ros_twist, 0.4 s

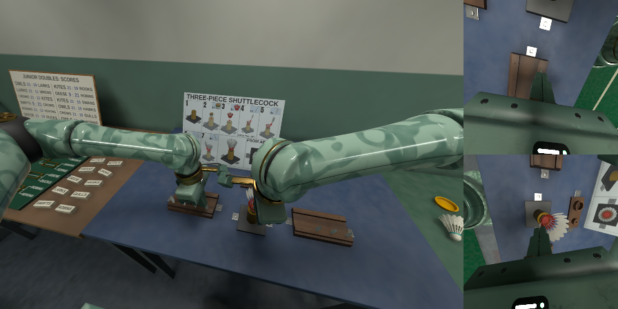R 378 -7 995, 27 9 -96, 92 25 29, 0. L 400 157 921, 0 -13 -99, -100 1 0, 0. Base. Camera 159 17 1354, 73 15 -66, 20 -98 0

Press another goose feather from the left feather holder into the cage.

right_twist: {linear: {x: 0.000, y: 0.001, z: -0.013}, angular: {x: -0.01, y: -0.05, z: 0.00}}
right_gripper: {position: 0.000}
left_twist: {linear: {x: 0.000, y: 0.000, z: 0.000}, angular: {x: 0.00, y: 0.00, z: 0.00}}
left_gripper: {position: 0.000}
cmd_vel: {linear: {x: 0.000, y: 0.000}, angular: {z: 0.000}}
